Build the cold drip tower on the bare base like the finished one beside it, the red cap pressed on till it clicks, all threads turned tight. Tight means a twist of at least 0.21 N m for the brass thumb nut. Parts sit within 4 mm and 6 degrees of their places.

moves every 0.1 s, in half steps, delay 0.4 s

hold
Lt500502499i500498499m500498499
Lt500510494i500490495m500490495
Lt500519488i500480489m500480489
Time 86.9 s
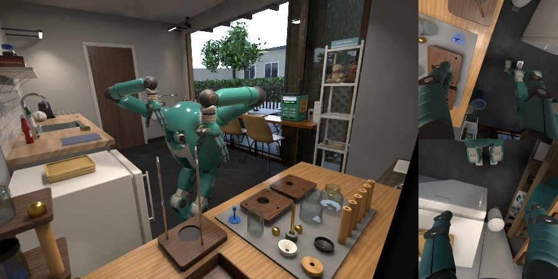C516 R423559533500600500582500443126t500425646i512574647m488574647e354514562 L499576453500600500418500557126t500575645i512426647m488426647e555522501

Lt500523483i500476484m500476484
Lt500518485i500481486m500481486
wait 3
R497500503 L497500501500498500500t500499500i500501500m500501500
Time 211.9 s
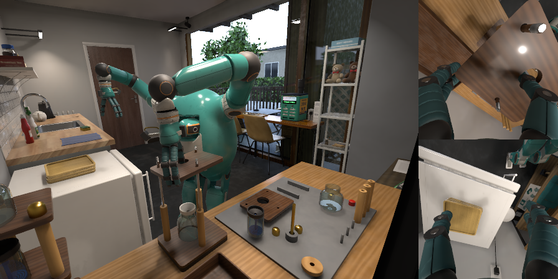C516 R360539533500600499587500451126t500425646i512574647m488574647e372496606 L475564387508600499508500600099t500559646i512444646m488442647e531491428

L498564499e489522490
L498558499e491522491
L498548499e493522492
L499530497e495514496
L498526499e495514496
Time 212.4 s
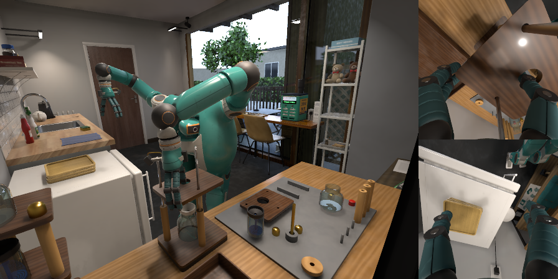C516 R360539533500600499587500451126t500425646i512574647m488574647e372496606 L475583387509600500508500600099t500560646i512444647m488442647e529499424

L498524499e497512497
L498512499e498504499
hold
hold
L500502500t500487501i500510501m500511501
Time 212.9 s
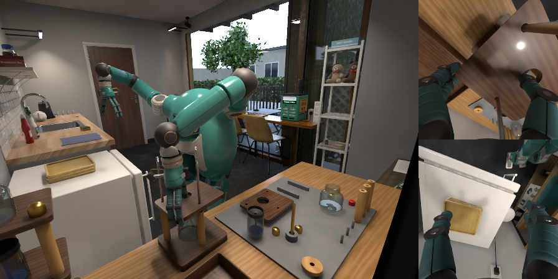C516 R360539533500600499587500451126t500425646i512574647m488574647e372496606 L475595387509600499508500600099t500560646i512444646m488442647e527504422

Lt500501500i500500501m500501500
Lt500501500i500499500m500498500
L500502500t500502500i500497500m500497500
L500502500500500500500t500502500i500497500m500496500
Lt500504500i500493500m500494500
Lm500494500
Lt500502500m500498500
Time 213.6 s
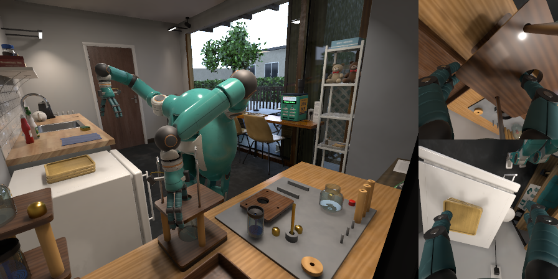C516 R360539533500600499587500451126t500425646i512574647m488574647e372496606 L475596386508600499508500600103t500562646i512443647m488441647e527504422

Lt500499500i500499500
Lt500499500
L500488500
L500466500
L500438500
L500416500
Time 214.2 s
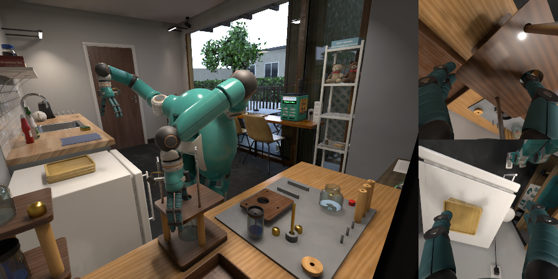C516 R360539533500600499587500451126t500425646i512574647m488574647e372496606 L475596386508600499508500600114t500566645i512435647m488435647e527505422

L500404500
L500398500e506454520
L500396500
L500400500
L500404500
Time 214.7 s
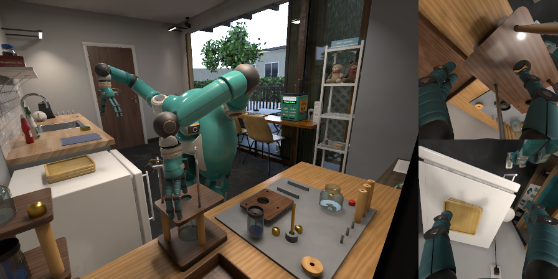C516 R360539533500600499587500451126t500425646i512574647m488574647e372496606 L475584386508600499508500600113t500566645i512436647m488435647e530499424

L500406500
L499422502
L500448500e492482512
L500470500e491484509
L500488500e496492505
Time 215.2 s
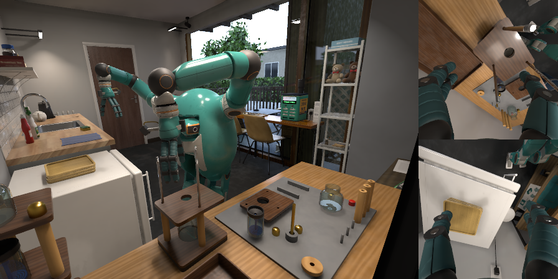C516 R360539533500600499587500451126t500425646i512574647m488574647e372496606 L475556386508600499508500600113t500566645i512436647m488435647e531489429

hold
hold
L500500500
B497502505
B490506519
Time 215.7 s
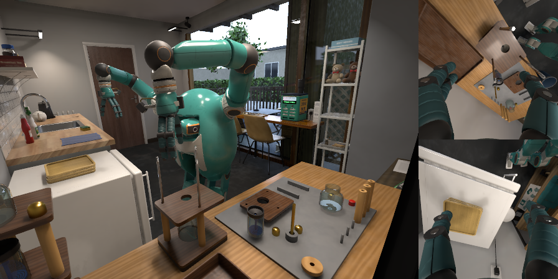C516 R360539533500600500587500451126t500425646i512574647m488574647e372496606 L475543387508600499508500600113t500566645i512436647m488435647e530484432

B480510537
B473513550
B471514552
B475513545
B484509530
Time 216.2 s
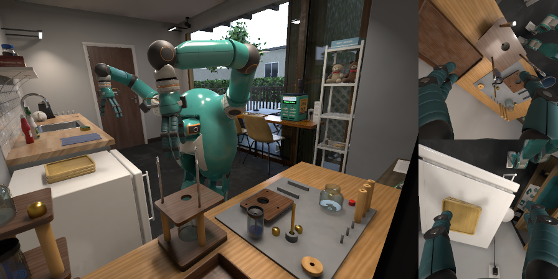C516 R361540530500600499588500453126t500425646i512574647m488574647e372496604 L479543387509600500506500600113t500566645i512436647m488435647e534484434

hold
hold
hold
hold
hold
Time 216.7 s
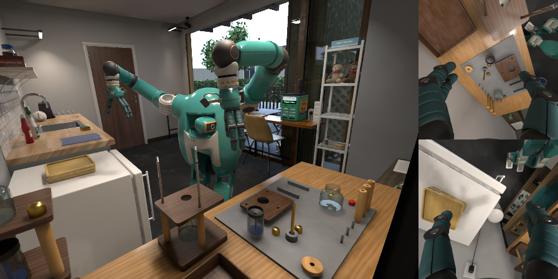C516 R377539520500600499595500468126t500425646i512574647m488574647e374496593 L518543398508600500489500599113t500566645i512436647m488435647e563484453

hold
hold
hold
hold
hold
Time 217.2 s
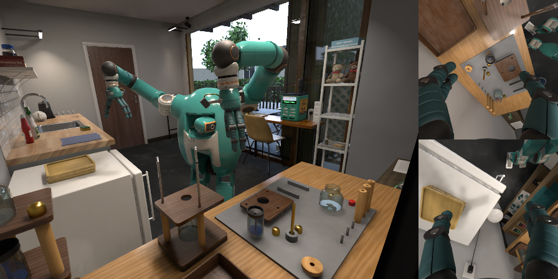C516 R376539519500600499595500468126t500425646i512574647m488574647e374496593 L517543398508600501489500599113t500566645i512436647m488435647e562484453

L508518502t500494500i500506500m500505500
L514542502499500502500t500488500i500512500m500511500
L521564503i500512500m500511500
L526576505500500504500t500492500i500512500m500511500
L530584507500500504500t500495500i500505500m500510500
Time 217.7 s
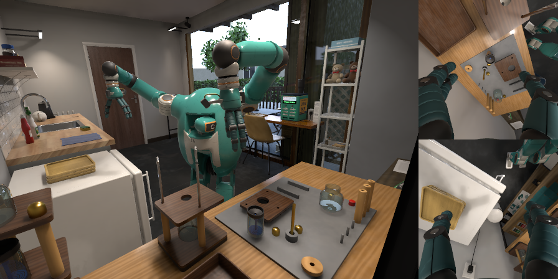C516 R376539519500600499595500468126t500425646i512574647m488574647e374496593 L517543398508600501489500599113t500566645i512436647m488435647e562484453

L532588508500498504500t500496500i500505500m500504500e535526496
L532590508500498504500t500494500i500504500m500504500e529522498
L531590505500500504500t500499501i500506500m500504500
L531588505498500504500t500501500i500502500m500502500
L530586507498500504500t500501500i500501500
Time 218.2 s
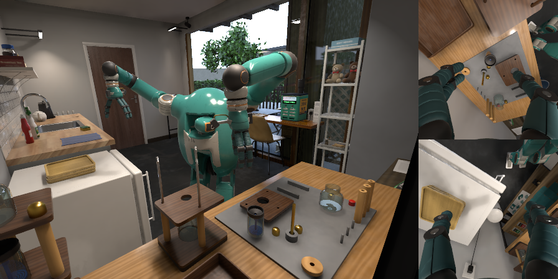C516 R376539519500600499595500468126t500425646i512574647m488574647e374496593 L523561399506600500489500599086t500553646i512450647m488450647e571490451

L528582506500500504500t500489500i500507500m500507500
L526572505t500496500i500499500m500500499
L518552504499498502500t500494500i500503500m500504500
L512534503t500503500i500496500m500496500
L505516503499500502500m500497500
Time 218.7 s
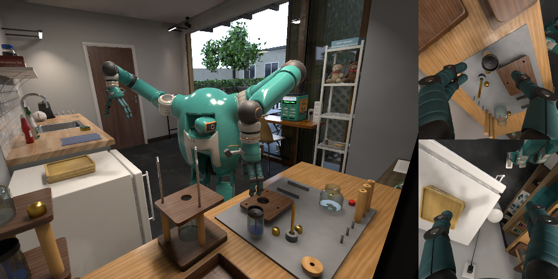C516 R376539519500600499595500468126t500425646i512574647m488574647e374496593 L531585401502600500488500599079t500551646i512455647m488454647e579498450

hold
hold
Lt500500499
hold
hold
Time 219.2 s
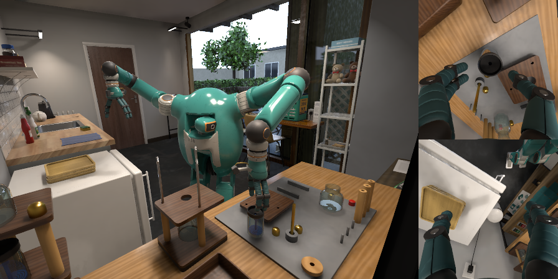C516 R376539519500600499595500468126t500425646i512574647m488574647e374496593 L536598402500600500488500599073t500546646i512455647m488455647e582504449

L500522504e491502496
L501546507
L499560506
L501562503
L500552500
L500536500500500500500
L500518500
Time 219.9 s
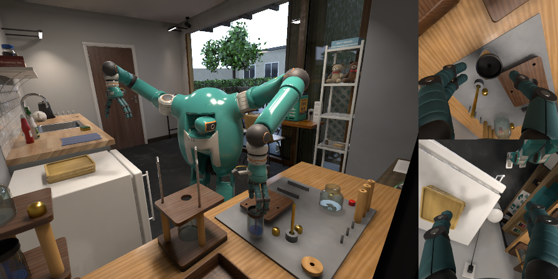C516 R376539519500600499595500468126t500425646i512574647m488574647e374496593 L536603403500600500488500599075t500547645i512454647m488454647e580505448

hold
hold
hold
hold
Lt500495500i500505500m500505500
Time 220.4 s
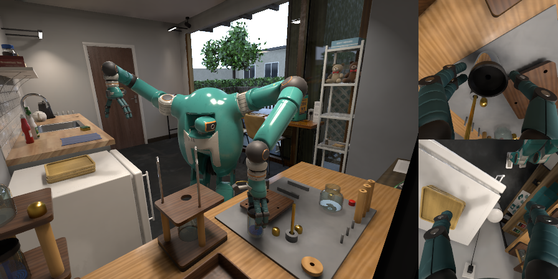C516 R376539519500600499595500468126t500425646i512574647m488574647e374496593 L536615403500600500488500599075t500547645i512454647m488454647e578511445

L500500500
Lt500495500i500505500m500505500
Lt500495500i500505500m500505500
Lt500495500i500505500m500505500
Lt500495500i500505500m500505500
Lt500495500i500505500m500505500
Lt500495500i500505500m500505500
Lt500495500i500505500m500505500
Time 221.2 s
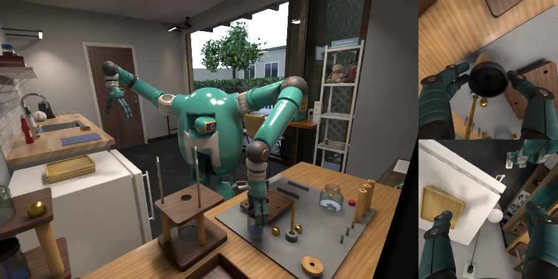C516 R376539519500600499595500468126t500425646i512574647m488574647e374496593 L536615403500600500488500599064t500541645i512460647m488459647e578511445

Lt500501500i500501500m500501500
Lt500494499i500505499m500504499
Lt500487497i500509498m500509498
Lt500482496i500513497m500513497
Lm500512498
L500488500t500483497i500514498m500513498
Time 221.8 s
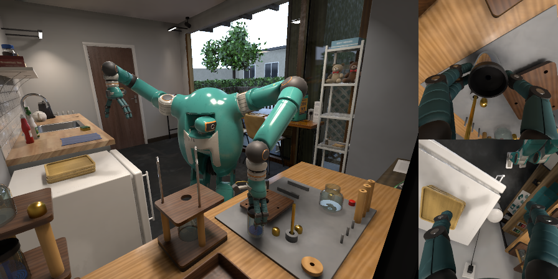C516 R376539519500600499595500468126t500425646i512574647m488574647e374496593 L536615403500600500488500599053t500536645i512465647m488465647e578511445

L499466502t500483496
L498440499500496500500
L500420500500488500500e513456519
L497406501500480500500e511448523
L494400504500474500500
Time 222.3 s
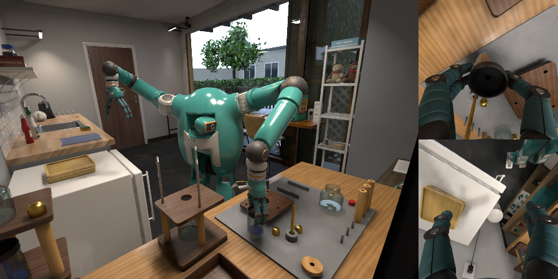C516 R376539519500600499595500468126t500425646i512574647m488574647e374496593 L536614404500600500488500599050t500534645i512466646m488467646e578511446

L481402507503470499500
L465404510503468499500
L449410514500468500500
L441416519500470500500e467456509
L436418519500470500500e459456507
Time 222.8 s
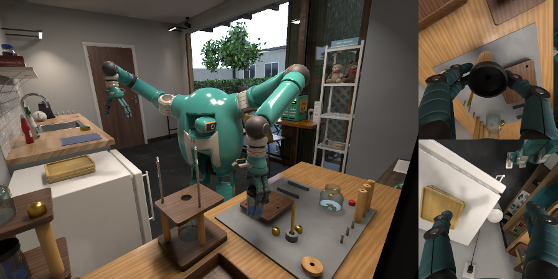C516 R376539519500600499595500468126t500425646i512574647m488574647e374496593 L535592404500600500474500597050t500534645i512466647m488467646e582500451

L437420517500470500500e459460507
L438422520502472501500e457464507
L439420518500472500500e456462510
L436416519500470500500
L436420519500470500500
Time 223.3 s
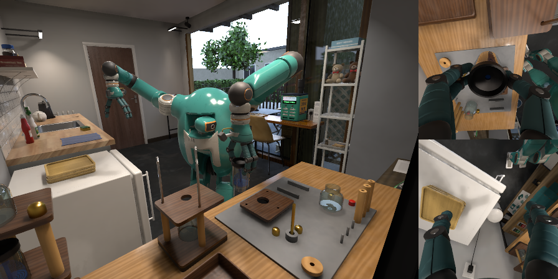C516 R376539519500600499595500468126t500425646i512574647m488574647e374496593 L521567407500600500447500585050t500534645i512466647m488467646e576488454

L436416519500470500500
L438420520502470501500
L437420517500470500500e439470518
L437420517500470500500e433470522
L438430520500468500500
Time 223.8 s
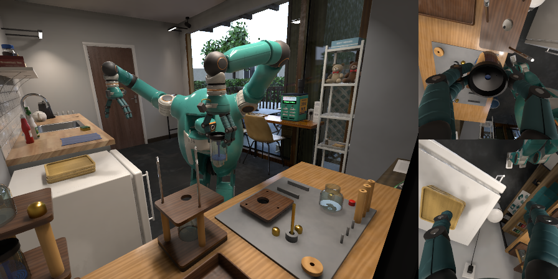C516 R376539519500600499595500468126t500425646i512574647m488574647e375496593 L504545412500600500425500566050t500534645i512466647m488467646e563478457

L441452517500466500500
L457484513500468500500
L477516507500476500500
L495528502500486500500
L500516500
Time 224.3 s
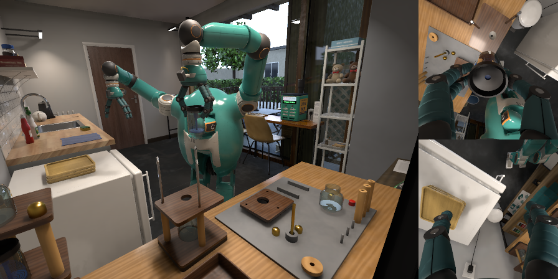C516 R376539519500600499595500468126t500425646i512574647m488574647e374496593 L486524418500600500409500541050t500534645i512466647m488467646e546471462

hold
hold
hold
hold
L496506480
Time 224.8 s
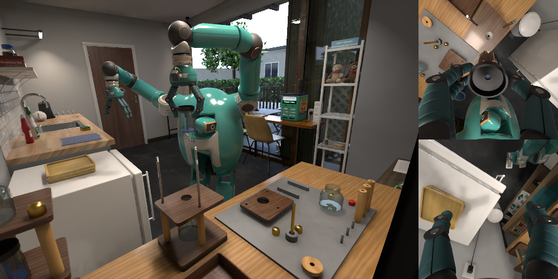C516 R376539519500600499595500468126t500425646i512574647m488574647e374496593 L480525419500600500403500523050t500534645i512466647m488467646e541471463

L490510460
L486516445
L486522440
L490546456
L494568475e493524486
L498582490497500501500
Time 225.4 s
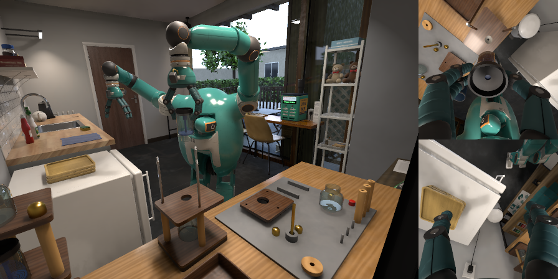C516 R376539519500600499595500468126t500425646i512574647m488574647e374496593 L479527413500600500403500523050t500534645i512466647m488467646e538473461

L499586497
L501590498
L501588498
L500584500
L502574501e499520488
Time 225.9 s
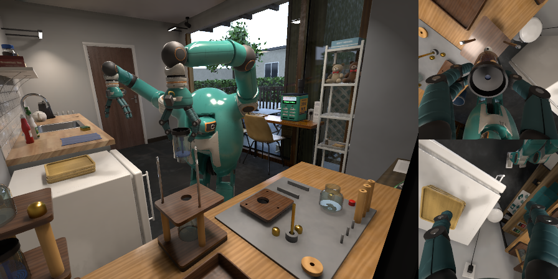C516 R376539519500600499595500468126t500425646i512574647m488574647e374496593 L477544405500600500403500523050t500534645i512466647m488467646e533482455

L502554501
L500534500
L500518500
hold
hold
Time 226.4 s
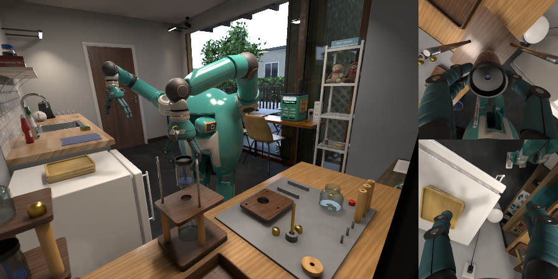C516 R376539519500600499595500468126t500425646i512574647m488574647e374496593 L477566405500600500403500523050t500534645i512466647m488467647e534489450

hold
hold
L497512501
L496526500
L497530501503500499500
L500526500
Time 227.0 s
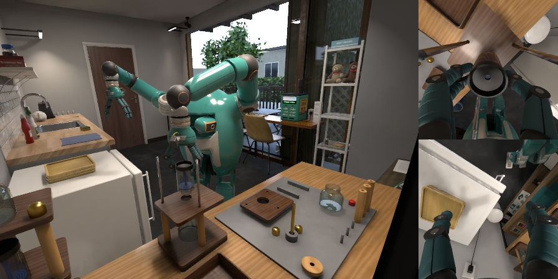C516 R376539519500600499595500468126t500425646i512574647m488574647e374496593 L477570405500600499403500523050t500534645i512466647m488467646e534490449

L500524500
L500522500
L500512500
hold
hold
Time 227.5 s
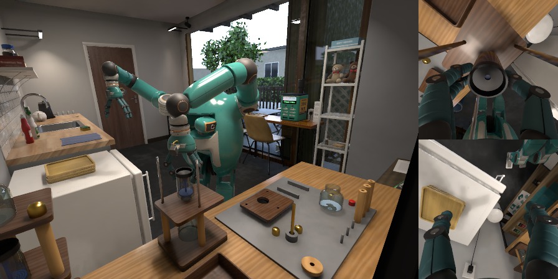C516 R376539519500600499595500468126t500425646i512574647m488574647e374496593 L477577405500600501403500523050t500534645i512466647m488467646e533494448

L502502501t500487497i500511498m500510498
Lt500496500i500504500m500503500
Lt500501500i500499500m500499500
Lt500502500i500498500m500498500
Lt500503500i500496500m500496500
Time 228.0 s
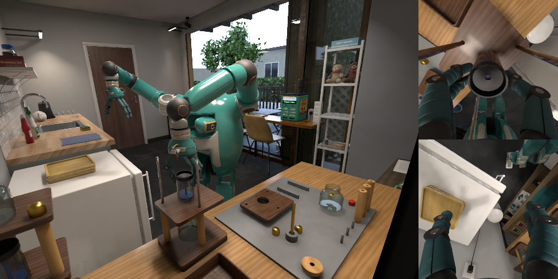C516 R376539519500600499595500468126t500425646i512574647m488574647e374496593 L477579405500600500403500523050t500534645i512466647m488467646e533495447

L500500500t500503500i500496500m500496500
Lt500508500i500492500m500491500
Lm500493500
hold
hold
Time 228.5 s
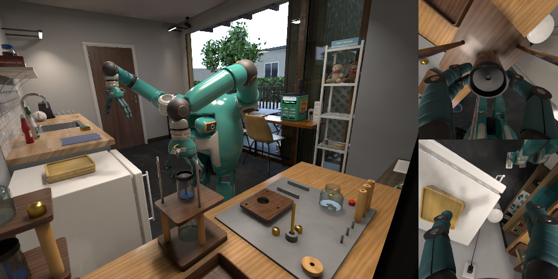C516 R376539519500600499595500468126t500425646i512574647m488574647e374496593 L477579405500600501403500523056t500538645i512463647m488464647e533495447

L500496500
L500476500
L500452500
L500428500
L500410500e501462522
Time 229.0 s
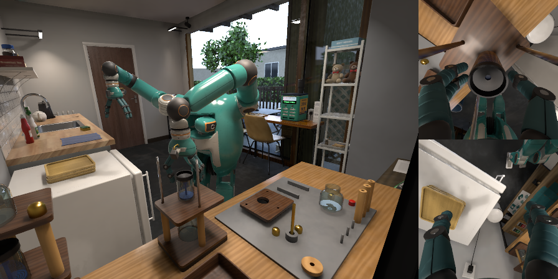C516 R376539519500600499595500468126t500425646i512574647m488574647e374496593 L477579405500600501403500523071t500545645i512457647m488457647e533495447

L500400500
L503400499
L527424490497502501500
L554444479495504502500
L580468469493508501500
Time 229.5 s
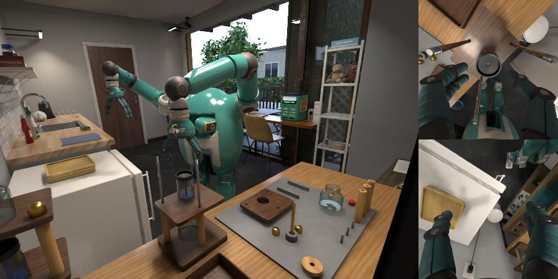C516 R376539519500600499595500468126t500425646i512574647m488574647e374496593 L477561405500600500403500523071t500545645i512456647m488457647e534489450

L592490463492510503500
L595500460492508503500e576494502
L595502460490508502500e572494507
L589500464490508502500e569500508
L580496469492508503500e565506508
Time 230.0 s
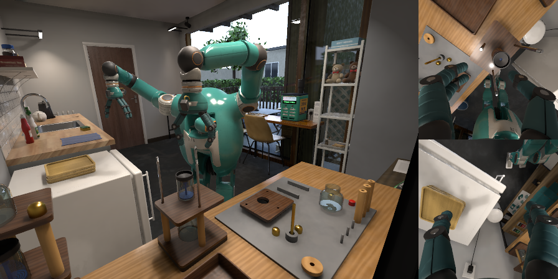C516 R376539519500600499595500468126t500425646i512574647m488574647e374496593 L490545400499600496404500527071t500545645i512456647m488457647e543481453

L562502476495506502500e544506505
L541504484497504501500
L519500491
hold
hold
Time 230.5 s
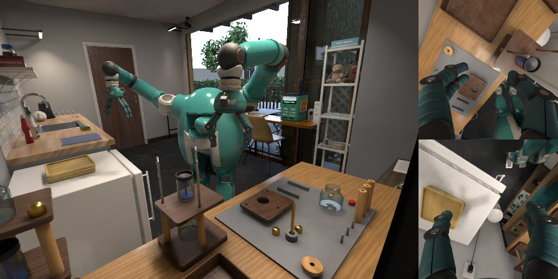C516 R376539519500600499595500468126t500425646i512574647m488574647e374496593 L514545390495599488406499534071t500545645i512456647m488457647e563481455

hold
hold
B497503505
B491509515
B484516525
B477523534
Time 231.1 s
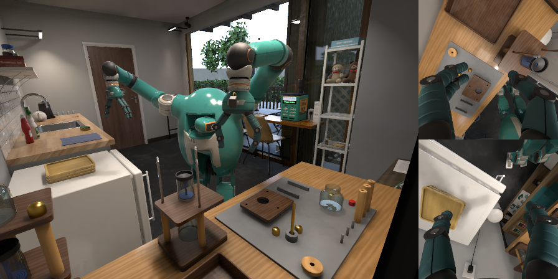C516 R376539519500600499595500468126t500425646i512574647m488574647e374496593 L518545388494599488407499536071t500545645i512456647m488457647e566482455

B472527542
B469529547
B467531550
B466532551
B467531550
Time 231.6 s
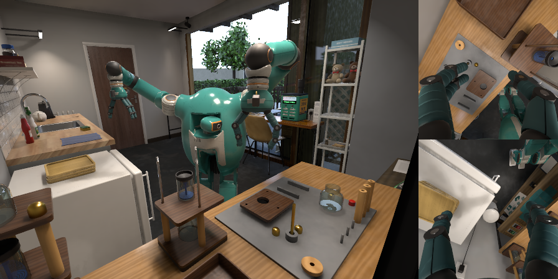C516 R386539515500600499597500475126t500425646i512574647m488574647e379496589 L536545394496599487404499529071t500545645i512456647m488457647e580482464

B470528546
B474525540
B479520532
B484515524
B491508514
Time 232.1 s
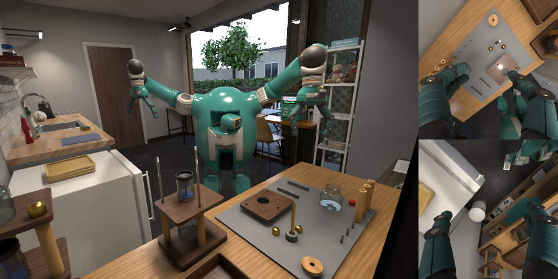C516 R416539508500600499600500494126t500425646i512574647m488574647e395496579 L587545418497599487401499510071t500545645i512456647m488457647e616482495

hold
hold
hold
hold
hold
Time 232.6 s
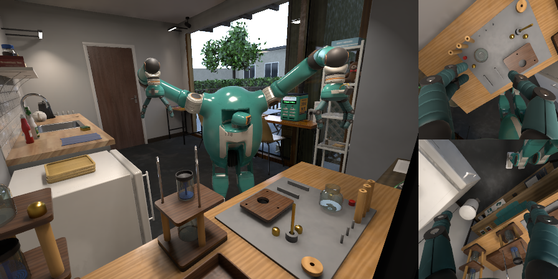C516 R434539507500600499600500505126t500425646i512574647m488574647e404496574 L613545436499599486400499499071t500545645i512456647m488457647e634482516

hold
hold
hold
hold
hold
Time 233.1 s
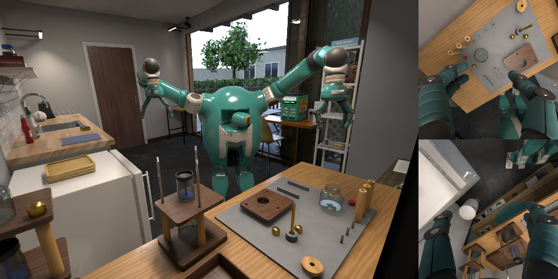C516 R433539506500600499600500505126t500425646i512574647m488574647e404496574 L612545436499599486400499499071t500545645i512456647m488457647e633482515

L516516499498502499500t500493500i500507500m500507500e517514501
L534534498497504501500t500488500i500512500m500512500e533526504
L552554498496504500500t500488500i500512500m500512500e540532505
L563562496494506499500t500488500i500512500m500512500
L568568496493506501500t500496499i500503499m500503499
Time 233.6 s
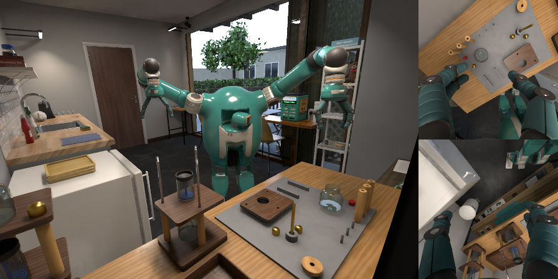C516 R433539506500600499600500505126t500425646i512574647m488574647e404496574 L613545436499599486400499499071t500545645i512456647m488457647e633482515

L571574495493506501500t500489497i500509498m500509498
L572574496494506499500t500498500i500502500m500502500
L571572495494506499500t500490498i500508499m500508499
L571572495493506501500t500502502i500500501m500500501
L571570495492508498500t500495499i500505499m500504499e522536504
